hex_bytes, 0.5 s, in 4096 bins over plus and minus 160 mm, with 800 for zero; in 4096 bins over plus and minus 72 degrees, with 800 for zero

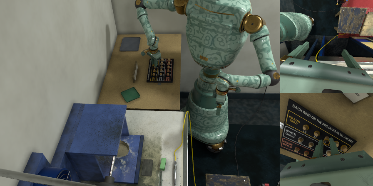R -16 1305 1543, -1 100 0, -61 0 80, 22. L 348 1219 1022, 1 100 0, -31 0 -95, 110. Base. Camera 1358, -7 72 69, 100 10 0

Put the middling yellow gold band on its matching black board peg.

7F78109488017FC800A9E800800800800800800000800800800
